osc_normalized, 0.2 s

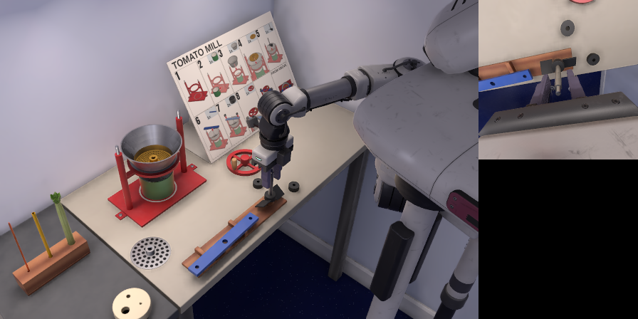R 562 81 917, 0 0 -100, 26 -96 0, 34. Base. Camera -165 674 1802, 62 -42 -66, -56 -83 0

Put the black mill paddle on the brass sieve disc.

[-0.001, 0.000, -0.003, 0.000, 0.000, 0.000, 1.00, 0.000, 0.000, 0.000]
